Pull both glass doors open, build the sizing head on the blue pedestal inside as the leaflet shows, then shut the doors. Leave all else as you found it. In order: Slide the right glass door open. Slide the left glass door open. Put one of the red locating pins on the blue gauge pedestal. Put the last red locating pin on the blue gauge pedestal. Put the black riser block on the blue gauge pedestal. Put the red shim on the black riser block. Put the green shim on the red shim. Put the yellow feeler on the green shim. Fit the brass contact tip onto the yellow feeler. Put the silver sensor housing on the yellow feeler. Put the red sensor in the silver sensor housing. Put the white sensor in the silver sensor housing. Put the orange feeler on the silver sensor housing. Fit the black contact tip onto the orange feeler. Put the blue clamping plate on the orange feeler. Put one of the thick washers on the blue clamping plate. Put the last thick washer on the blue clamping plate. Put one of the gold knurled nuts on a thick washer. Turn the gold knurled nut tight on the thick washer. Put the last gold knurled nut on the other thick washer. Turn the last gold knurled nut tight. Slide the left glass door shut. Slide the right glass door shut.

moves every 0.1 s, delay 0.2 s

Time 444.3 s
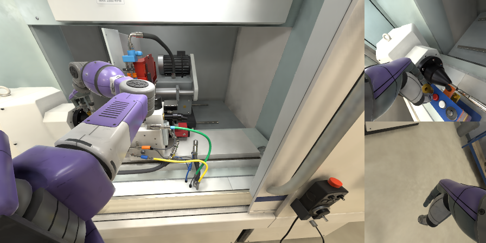C531 R583704181468588464591539516013t514527625i515567625m506543574r490540566e530603158 L385568383501600500586499450011t516472624i516436626m506456566r490459558e468526333 E537531

L500499499500550500500
L500500499500551500500i501513496m500499498r500499499
L500500500500552499500
L500499499500551499500e445496489
L499499499500551499500
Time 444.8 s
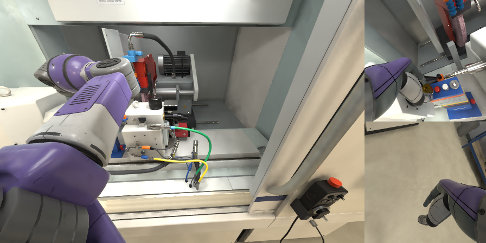C531 R583704181468588464590539516013t514527625i515567625m506543574r490540566e530603158 L385568383500600500515500401011t516472624i515436626m506456563r490458556e450518330 E537531

L499500499500546500500
L500500498500529500500
hold
hold
L500499498499501500500
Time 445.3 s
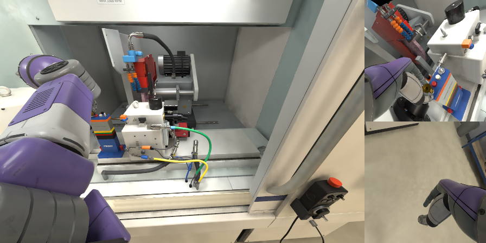C531 R583704181468588464590539516013t514527625i515567625m506543574r490540566e530603158 L386568384500600500448500415012t517472624i515436626m506455563r490458556e430520325 E537531

hold
L499500499
hold
hold
L499499499500499500500t499492498i501509497r500499500
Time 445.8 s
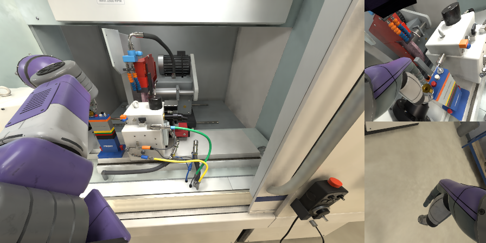C531 R583704181468588464590539516013t514527625i515567625m506543574r490540566e530603158 L385568383500600500447500415011t516472624i515435626m506455563r490458556e429520324 E537531

L500499499500496500500t500498499i501503499r500499500
L500499500500481500500t500501500i500499500r500501500
L500499500500465500500t500502500i500499500r500501500e543488513
L500499500500454500500t500502500i499499500
L501500499499450500500t501503500i500498500
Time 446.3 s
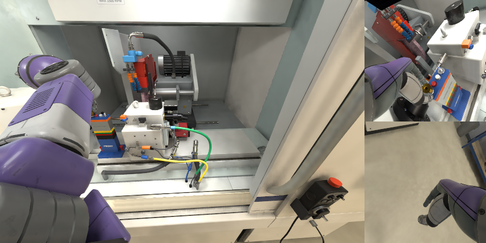C531 R583704181468588464591539516013t514527625i515567625m506543574r490540566e530604158 L385568384500600500462500407013t516473624i515434626m506455563r490458556e439518327 E537531

L501501500499449500500t500504500i500495500m500500502r500500502
L500500500500449501500t499502500i500496500m500501505r500501505e549510507
L500500500500449501500t499501500i500498500m500500506r500502506
L501500500499449501500m500500506r500502506
L501500501499449500500m500500503r500501505
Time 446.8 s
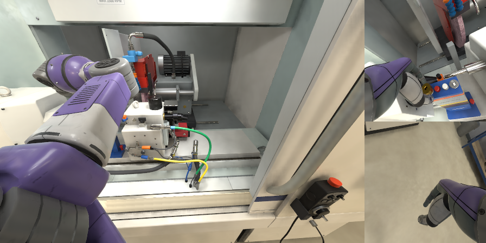C531 R583704181468588464590539516013t514527625i515567625m506543574r490540566e530603158 L385568383501600500547500412019t516477624i515429626m506456566r490459559e463520332 E537531

L500500502500450500500m500500502
L500500501500449501500m500500502r500499502
L500501501499448501500
L500500501500451500500m500500502r500500501
L499500500500453500500m500500502
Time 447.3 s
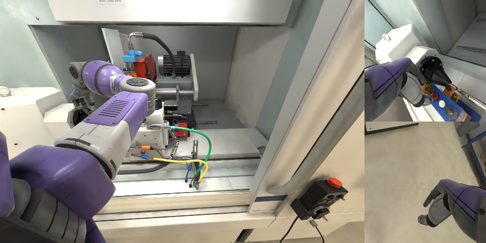C531 R583704181468588464590539516013t514527625i515567625m506543574r490540566e530603158 L386568383501600500598499483019t515477624i515429626m507456571r490460565e466534333 E537531

L499500499500464500500
L499500499500481500500m500500502
L500500500
hold
hold
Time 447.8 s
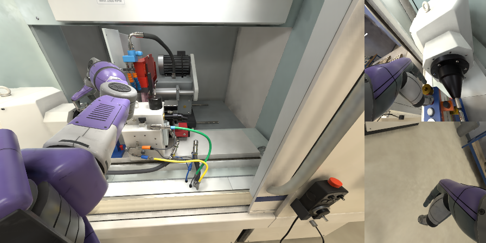C531 R583704181468588464590539516013t514527625i515567625m506543574r490540566e530603158 L385568383500600500591500541019t515477624i515429626m507456574r490460566e452534333 E537531

Lt500495500i500507499
hold
Li500507500
Lt500501500i501505500
Lt500497499i501503499
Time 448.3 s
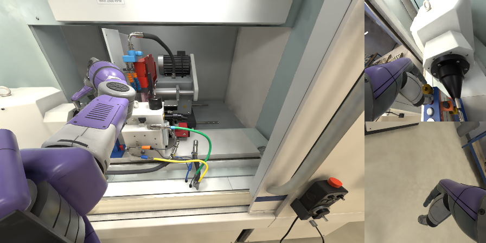C531 R583704181468588464590539516013t514527625i515567625m506543574r490540566e530603158 L385568383500600500592500540014t515474624i515434625m507456574r490460566e452534333 E537531

Lt500492498i501507498m500500498r500500498
Lt501487497i501510497m500500497r500500497
hold
L500500501500509500500i502511497m500500497r500500497
L500500501500526500500m500500497r500500497e534504503
L500500500500540500500m500500497
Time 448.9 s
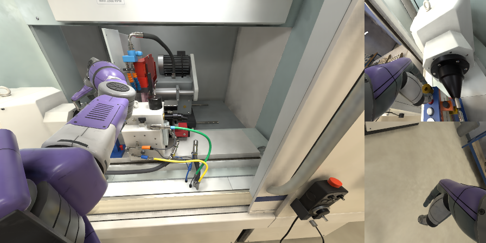C531 R583704181468588464590539516013t514527625i515567625m506543574r490540566e530603158 L385568383500600500592499539012t515472624i515435625m507456571r490460563e454534333 E537531

L501500499500547500500m500500497r500500497
L500500499500551501500
L500500499500551501500m500500497r500499497e512473496
L500500499500551500500
L500500500500550500500m500500497r500499498
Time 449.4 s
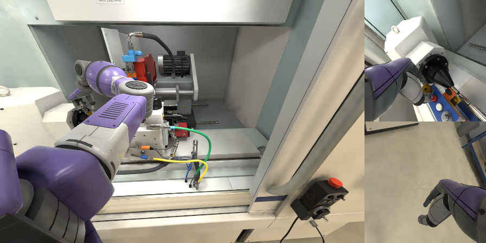C531 R583703180468588464590539516013t514527625i515567625m506543574r490540566e530603158 L385568383501600500594499465011t517472624i516436625m507456567r490460559e469529333 E537531

L499500500501551500500
L499500500501551499500
L499500500500552499500t498490498m500499499r500499499e455483493
L500500500500553500500
L499500500501552499500
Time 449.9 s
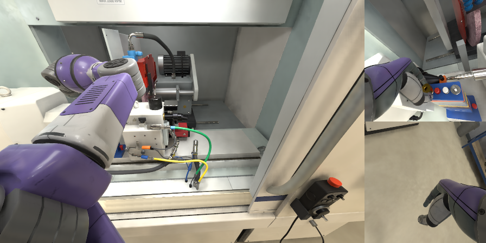C531 R583704181468588464590539516013t514527625i515567625m506543574r490540566e530604158 L385568384500600499532499405011t517472624i516435625m507456564r490459557e455516331 E537531

L499499500501550499500
L499500499500546499500
L499500499500529499500
hold
hold
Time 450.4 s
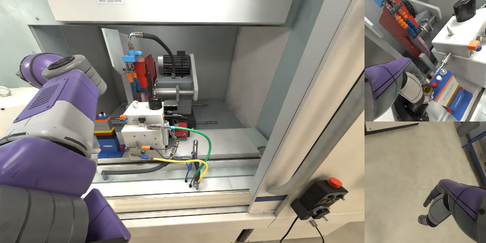C531 R583704181468588464590539516013t514527625i515567625m506543574r490540566e530603158 L385568383499600500450499414011t517472624i516435625m507455563r490458556e430519324 E537531

L500500499r500499500
Lt499495499i500505499
L500501500500496500500t501500500i501500500r500501500
L500501500500481500500t500501500i500499500r500501500e525490508
L500500500500464500500t500502500i500499500
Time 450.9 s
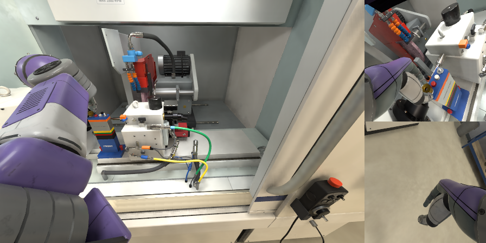C531 R583703181468588464590539516013t514527625i515567625m506543574r490540566e530603158 L385568383500600500448500414012t516472625i516434626m507455563r490457556e430519324 E537531

L501500500499454500500t500503500i500499500
L501500500499450500500t500503500i500497500e555495511
L500500500500449500500t500503500
L500499500500449501500m500501503r500501502
L500500500499449501500t499501500m500501506r500501505
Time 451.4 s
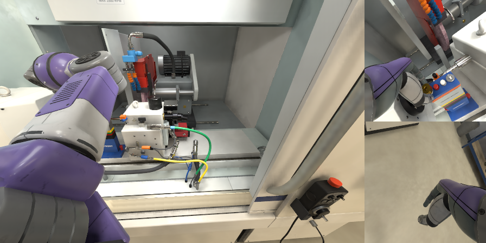C531 R583704181468588464590539516013t514527625i515567625m506543574r490540566e530603158 L385569383501600500522500403018t516476625i516431626m507455563r490458556e454515330 E537531

L501500501499449501500m500502507r500501507
L500500501500448500500i499500500m499501507r500501506
L500500501500448501500m499500505r500501505
L500500501499448501500m500500502r500500503
L500500501499449501500m500499502
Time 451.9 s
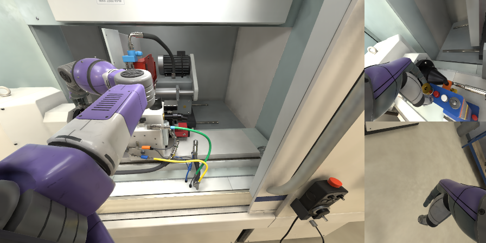C531 R583704181468588464590539516013t514527625i515567625m506543574r490540566e530603158 L385568383501600501590499457018t515477625i515430626m506457572r490460564e469528333 E537531

L499500501500450500500
L499500501500452500500
L499500499500463500500
L499500499500481500500
hold
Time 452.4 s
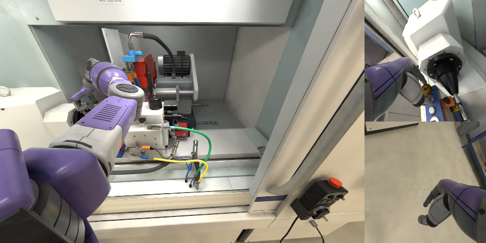C531 R583704181468588464590539516013t514527625i515567625m506543574r490540566e530603158 L385568383500600500593500536019t515477625i515430626m506456574r490460566e454534333 E537531

L501500500
hold
hold
Lt499494500i500507500
hold
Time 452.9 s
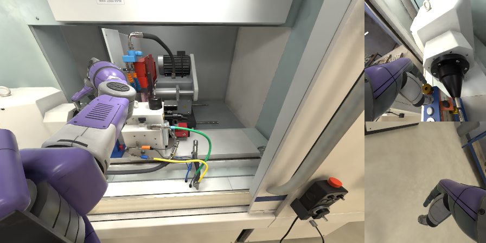C531 R583704181468588464590539516013t514527625i515567625m506543574r490540566e530603158 L385568383500600500592500540019t515477625i515430626m506456574r490460566e452533333 E537531

Lt500494500i501507500
Lt500499499i500503499
Lt501489497i502513496m500500499r500500499
Lt502479493i503523492m500500497r500500497
Lt503471490i505529488
Lm500500497r500500497
L501500501500507500500t503472489m500500497r500500497e512499501
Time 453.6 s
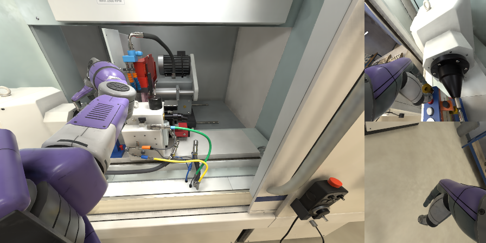C531 R583704181468588464590539516013t514527625i515567625m506543574r490540566e530603158 L385568383500600500592500540010t515471624i515436625m506456572r490460563e453534333 E537531

L500500501500519500500m500500497
L500500500500529500500m500500497r500500497
L500500500500533501500
L500500500500533501500t504473490m500500497r500499497
L500499500500533500500e519488498
